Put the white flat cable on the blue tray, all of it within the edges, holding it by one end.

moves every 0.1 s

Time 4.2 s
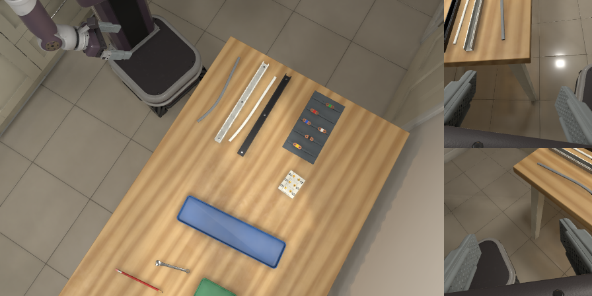C576 R420775402571564529541494409094e377671401 L517795467478567429423533555094e510690510

R499499501 L499499501
B501497502
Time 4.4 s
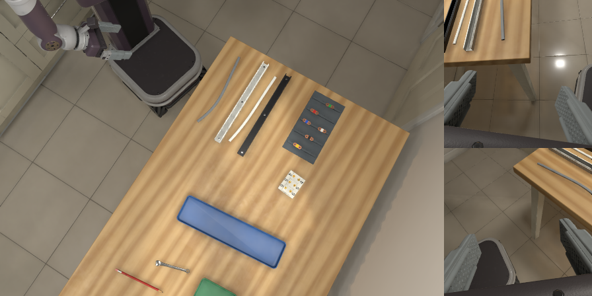C576 R420775402571564529541494409094e377671401 L517795467478567429423533555094e510690510

B504490507
L499499499 B507480514
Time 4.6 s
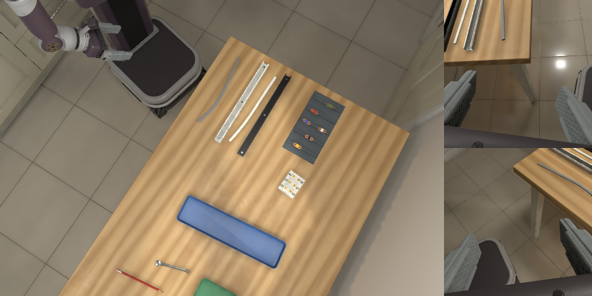C576 R420775401571564529543494410094e377671399 L516795467479566428422533553094e509690509

R498501497 B511470521
B514461527
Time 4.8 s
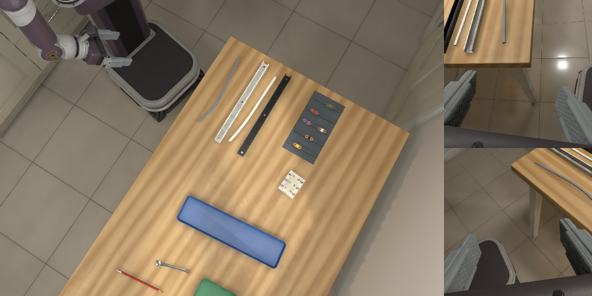C576 R420775394570564532546494411094e377672392 L513795464482567428420533551094e505690506

B517453532
B520447536
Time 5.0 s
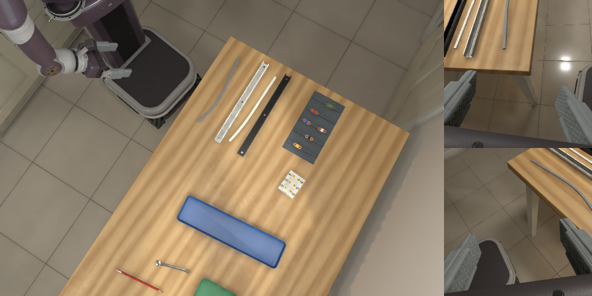C576 R419775384568564536550494414094e377672382 L509795459486567427418533546094e500690502

B522443540
B524439543
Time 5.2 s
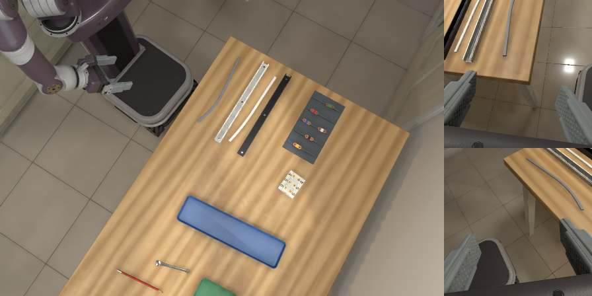C576 R420775373566564540556494417094e378672368 L505795453490567426415533541094e494690496

B525438543
B524438543
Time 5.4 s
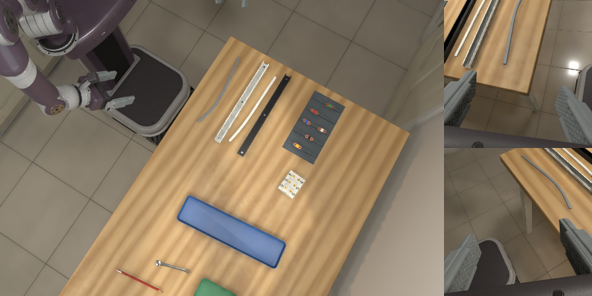C576 R422775361563564544561494421094e380671354 L502795446495567426413533535094e487690488

B523440542
B522443540
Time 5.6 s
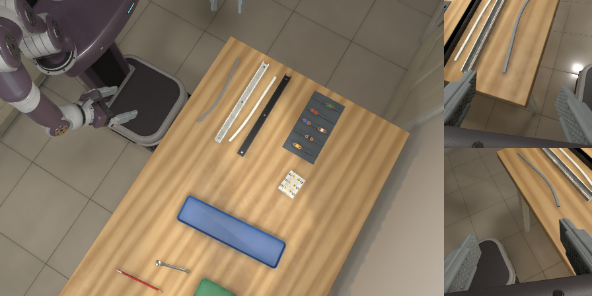C576 R424775350560564548566495425094e383671340 L498795440500567426411533530094e481690481

B520448536
B517454531
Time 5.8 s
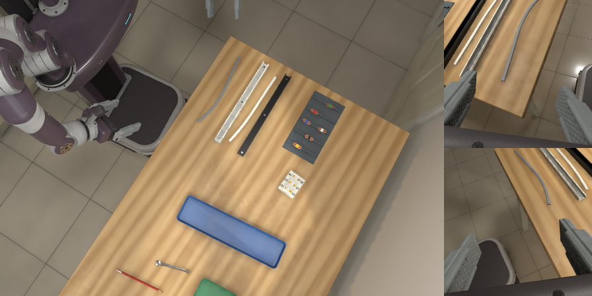C576 R427775340557564551570495429094e387671328 L496795434504567426409533525094e476690474

B514463526
B511472520
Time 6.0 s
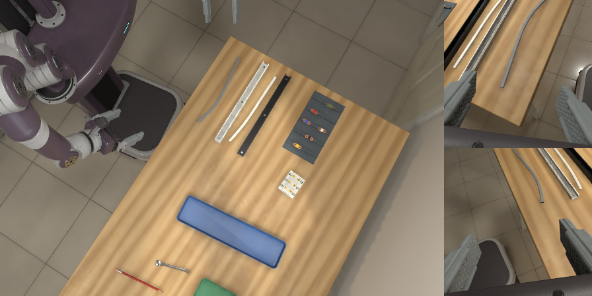C576 R429775334555564554572495431094e389671319 L495795430507567426408533522094e473690469

B507481513
B503491506
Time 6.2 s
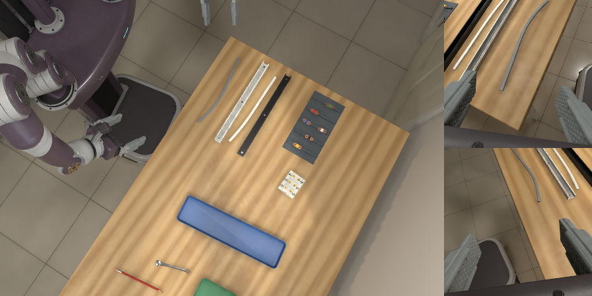C576 R430775331554564554574495432094e391671315 L494795428508567426408533520094e471690466

hold
hold
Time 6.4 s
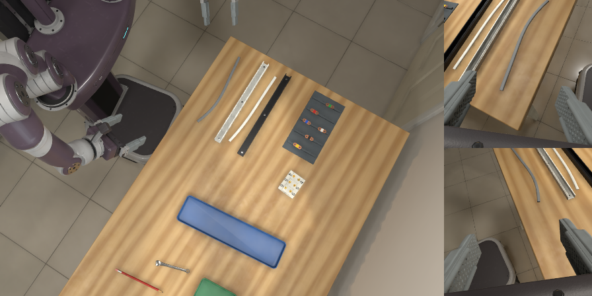C576 R430775331555564554574495433094e391671314 L494795429508567426408533520094e471690466

hold
hold
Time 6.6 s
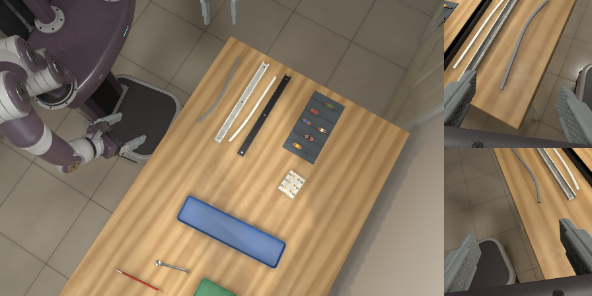C576 R430775332555564554574494432094e391671314 L494795429508567426408533520094e471690466

hold
hold
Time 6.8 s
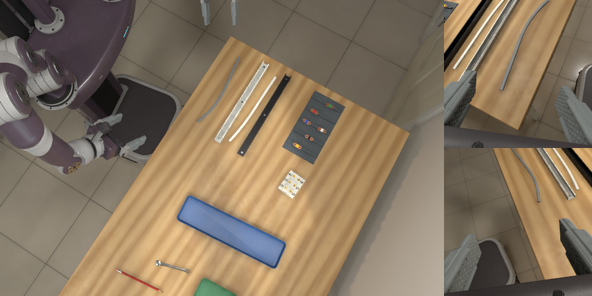C576 R430775331555564554574495432094e391672314 L494795429508567426408533520094e471690466

hold
hold
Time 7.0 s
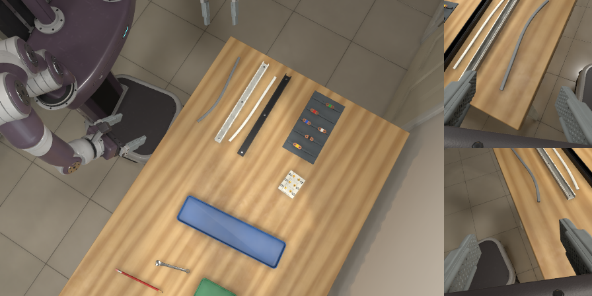C576 R430775331555564554574495432094e391672314 L494795429508567426408533520094e471690466

R511502500500500500460
R524505500500500501460
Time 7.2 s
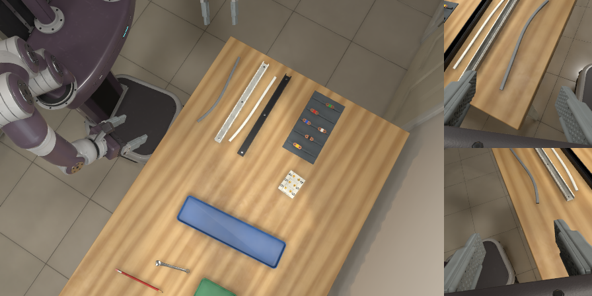C576 R433776332554564554574495433067e393672314 L494795429508567426408533520094e471690466

R534508499499500501469
R541510498
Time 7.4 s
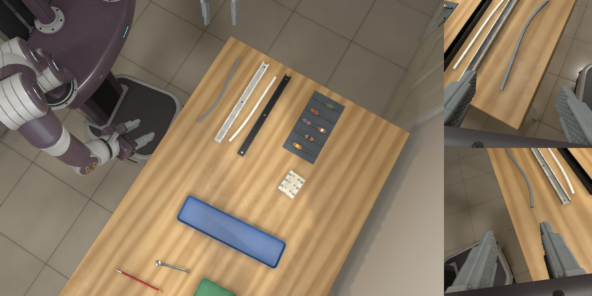C576 R442778331553565554574495433051e399674314 L494795429508567426408533520094e471690466

R545512499499500500500
R547512499499501501500
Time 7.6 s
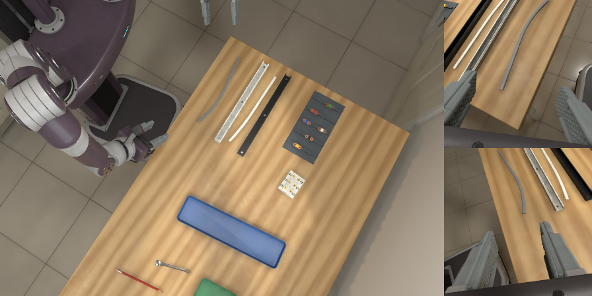C576 R452781331552566554574496433051e406677315 L494795429508567426408533520094e471690466

R547513499
R547513499499501500500
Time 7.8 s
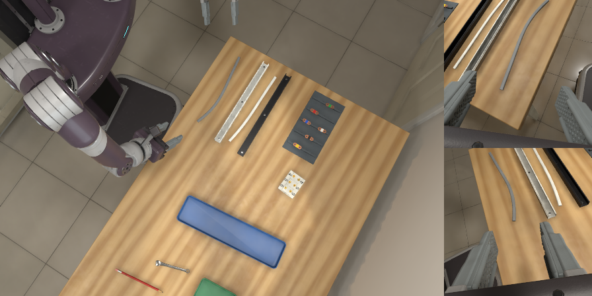C576 R462784332552566554574497433051e413680315 L494795429508567426408533520094e471690466

R546514499499500501500
R546515499
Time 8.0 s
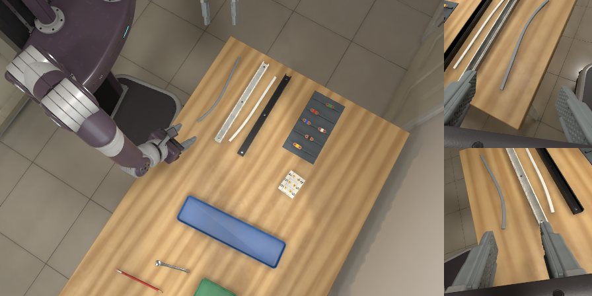C576 R473788332550567554575497434051e420685316 L494795429508567426408533520094e471690466

R547517499499501500500
R546519500498501501500
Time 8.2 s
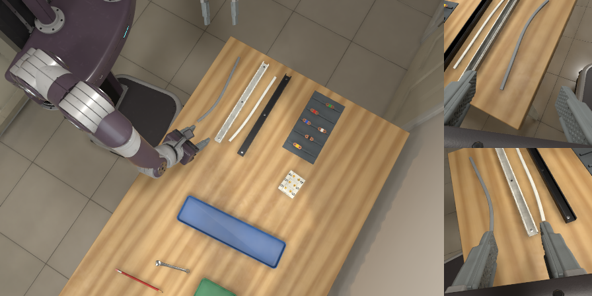C576 R483792332550568554575498434051e426690317 L494795429508567426408533520094e471690466

R544521501498501501500
R542522502499501501500
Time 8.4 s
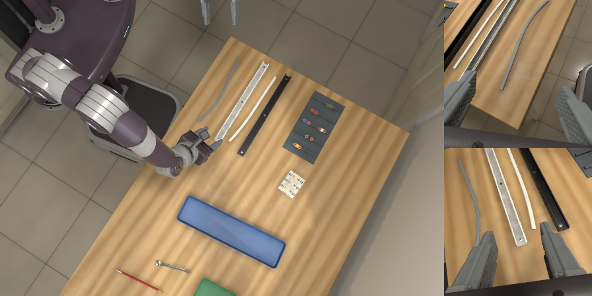C576 R493797332549569553575499434051e432696318 L494795429508567426408533520094e471690466

R538525502499501501500
R532527503498501502500
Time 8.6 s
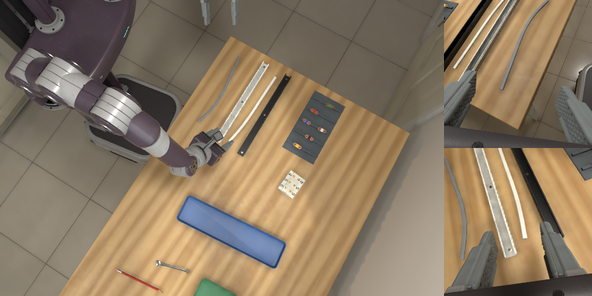C576 R499801333548570553575500434051e437703319 L494795429508567426408533520094e471690466

R522525503
R513520504499501501500
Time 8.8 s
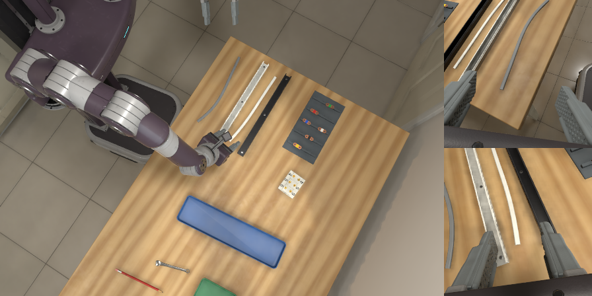C576 R505808334546571553575500434051e441709320 L494795429508567426408533520094e471690466

R505511502
hold
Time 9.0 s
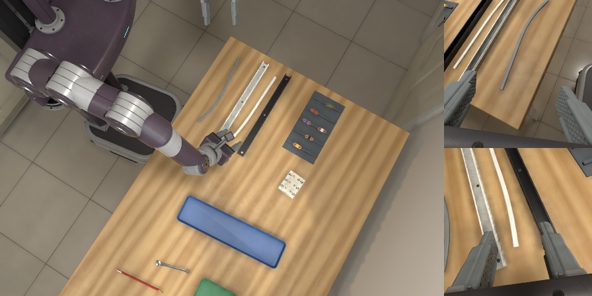C576 R506810335546572552575501433051e442712321 L494795429508567426408533520094e471690466

hold
hold
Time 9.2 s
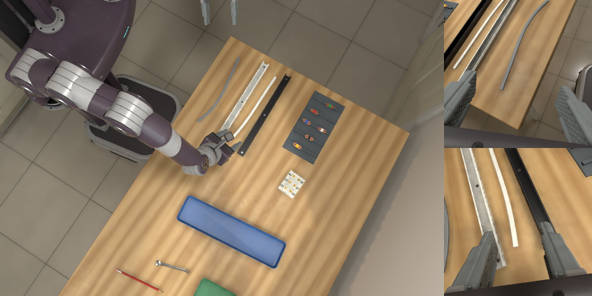C576 R506810335546572552574500433051e442712321 L494795429508567426408533520094e471690466

hold
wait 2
R498498500
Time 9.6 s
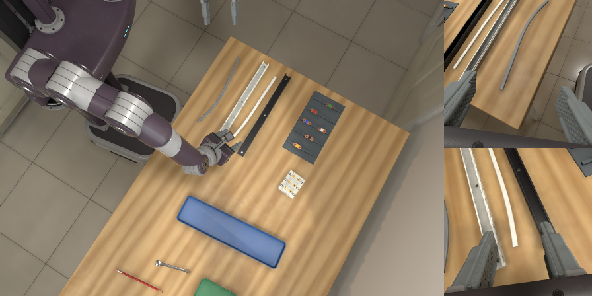C576 R506810334546572552574500433051e442712321 L494795429508567426408533520094e471690466

hold
hold
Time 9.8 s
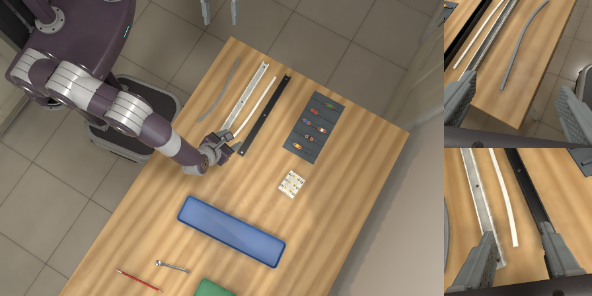C576 R506809335546572552574500433051e442712321 L494795429508567426408533520094e471690466

hold
R503503507500499500478
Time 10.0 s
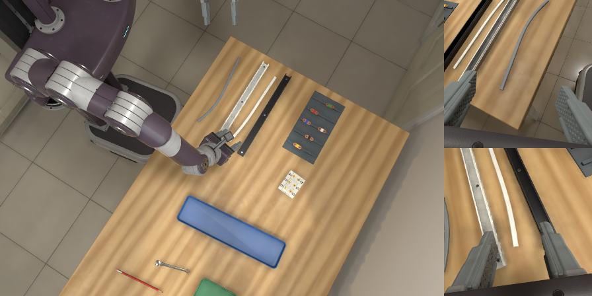C576 R506810335546572552574500433051e442712321 L494795429508567426408533520094e471690466

R506507513
R507515514499498500500
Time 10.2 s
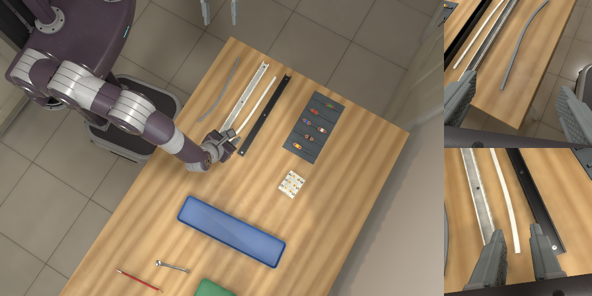C576 R508812338546572552575500434029e443714323 L494795429508567426408533520094e471690466

R505521513499498499500
R503524508500499499500
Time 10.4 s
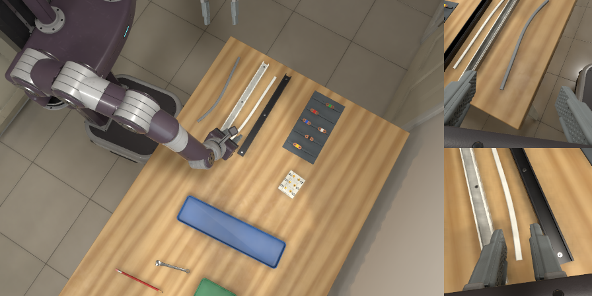C576 R509817341545572553576500435029e445718324 L494795429508567426408533520094e471690466

R501524503
R499520501
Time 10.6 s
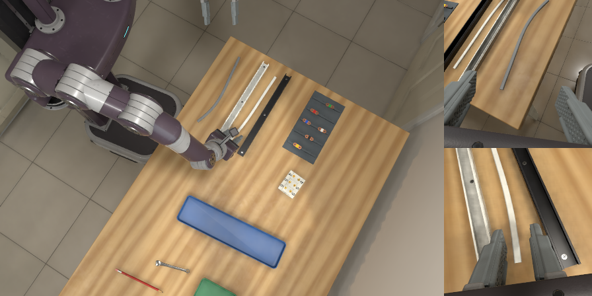C576 R509823341545572553576500436029e446723324 L494795429508567426408533520094e471690466

R498514500
R498510499
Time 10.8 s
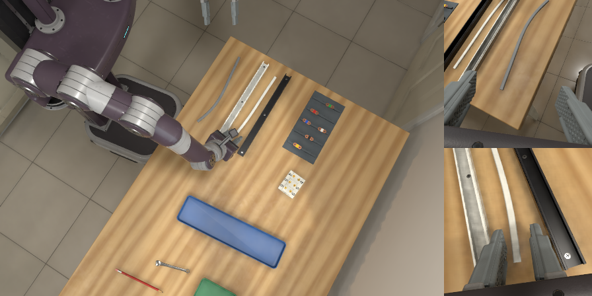C576 R509826341545572553576500436029e447726324 L494795429508567426408533520094e471690466

R499508499
hold
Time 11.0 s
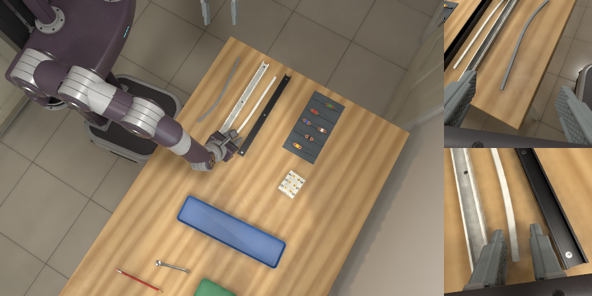C576 R509827341545572553576500435029e447728324 L494795429508567426408533520094e471690466

hold
R499499500
hold
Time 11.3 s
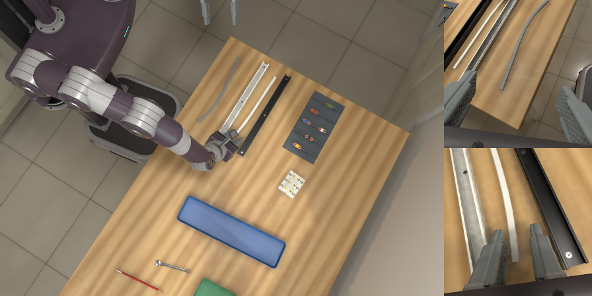C576 R509827341545572553576500435029e447729324 L494795429508567426408533520094e471690466

R499499500500500500470
hold
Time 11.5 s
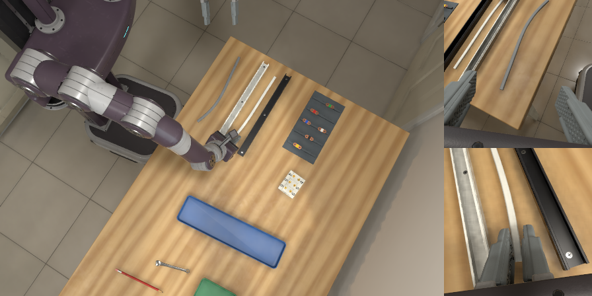C576 R509827341545572553576500435007e447729324 L494795429508567426408533520094e471690466

hold
hold
R499498499
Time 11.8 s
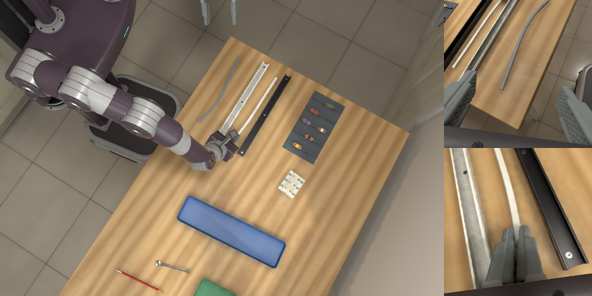C576 R509827341545572553576500435007e447729324 L494795429508567426408533520094e471690466

R499488500
R499476500
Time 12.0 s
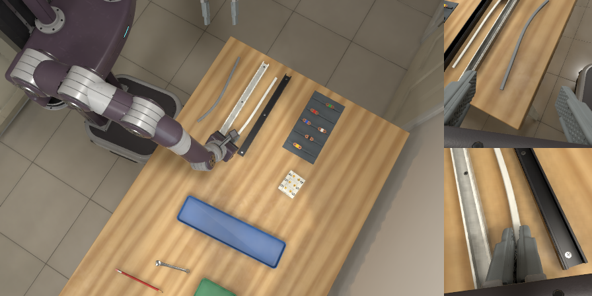C576 R509825341545572553576500435007e447727324 L494795429508567426408533520094e471690466

R498464499
R496457498500501500500
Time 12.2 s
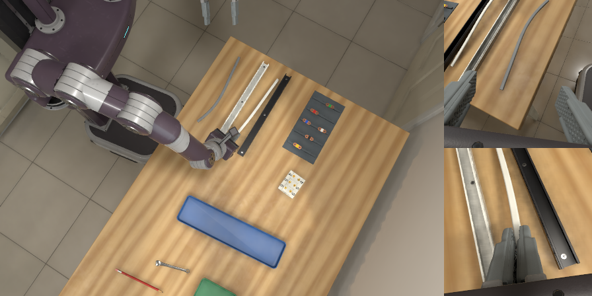C576 R509821341545572552576500435007e446720325 L494795429508567426408533520094e471690466

R494457494501508500500
R491460489501515500500
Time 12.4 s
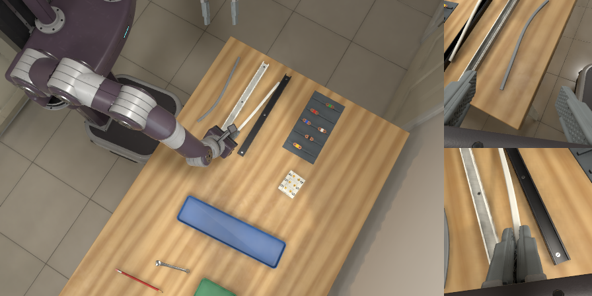C576 R508809340548572550572499431007e443711325 L494795429508567426408533520094e471690466

R484468483501517499500
R478476477501518499500
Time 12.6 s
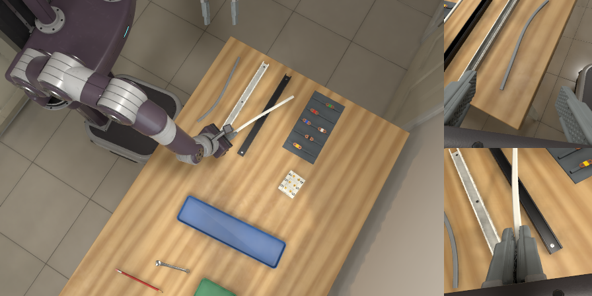C576 R505802336555571543562499422007e439702325 L494795429508567426408533520094e471690466

R474484472501518500500
R472490471501518500500
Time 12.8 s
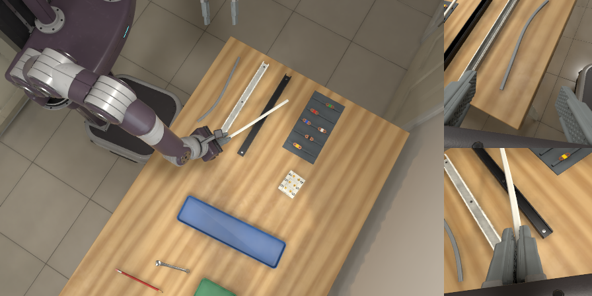C576 R500798330561571536551500414007e434697324 L494795429508567426408533520094e471690466

R472494470500519499500
R471497469500519499500e484489489 Le499500500
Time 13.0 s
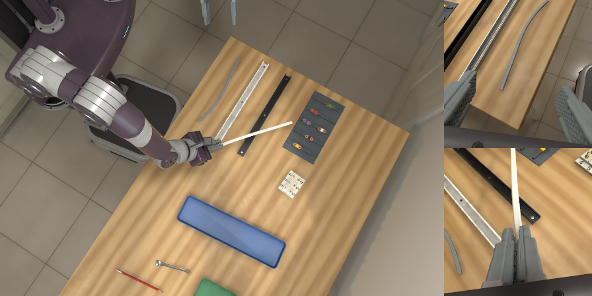C576 R494797324566570527538499408007e430694322 L494795429508567426408533520094e471690466

R470499470500518500500
R470500469500519500500
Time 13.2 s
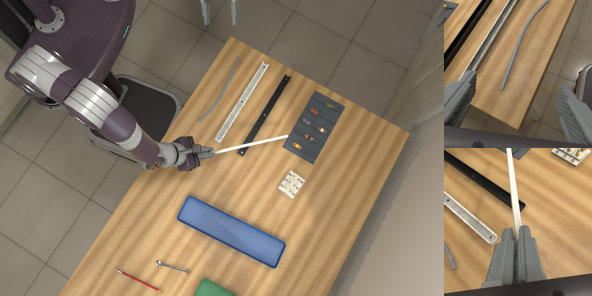C576 R488796317569570518525500403007e427692319 L494795429508567426408533520094e471690466

R471500469500519499500
R470500469500519499500
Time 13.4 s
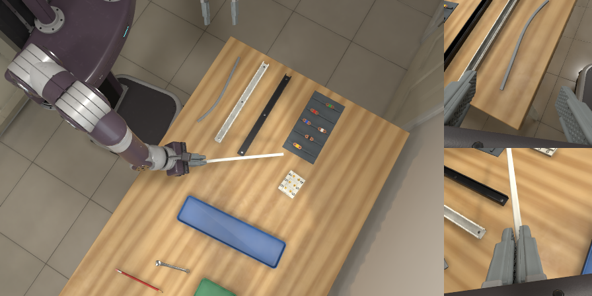C576 R482797310571570508511500401007e423691317 L494795429508567426408533520094e471690466

R470501469500519499500
R470501469500519499500
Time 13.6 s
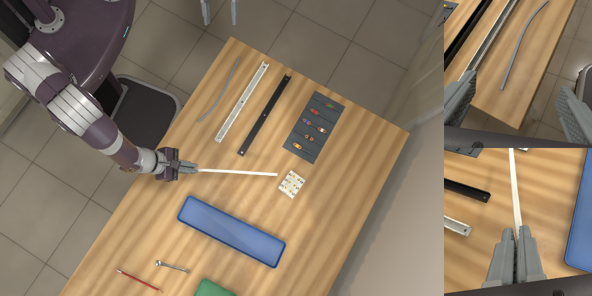C576 R475797303572569498497500400007e419690315 L494795429508567426408533520094e471690466

R470501469500519500500
R469501469500519500500
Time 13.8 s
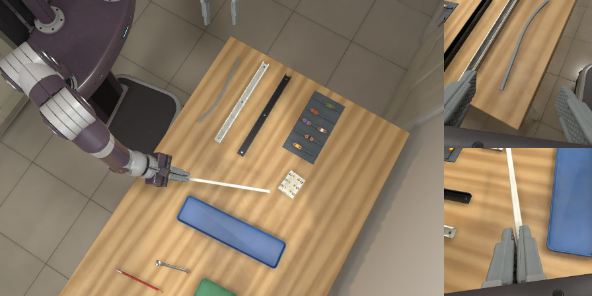C576 R470797298572569491487500401007e415690313 L494795429508567426408533520094e471690466

R471500470499518499500
R473500473499517499500
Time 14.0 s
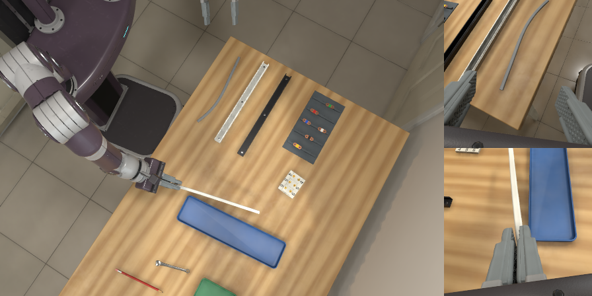C576 R462797290570568479470500404007e412690311 L494795429508567426408533520094e471690466

R478500478499513500500
R484500484499510500500
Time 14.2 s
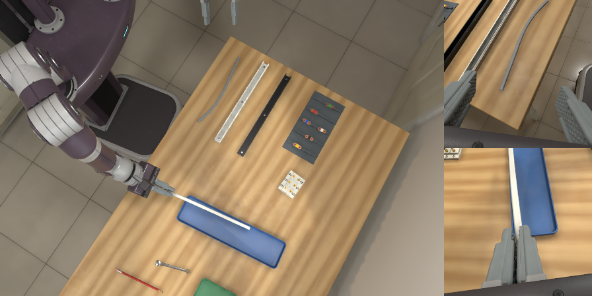C576 R458797285567568472461500408007e410690310 L494795429508567426408533520094e471690466

R491499491
R496499497500502500500
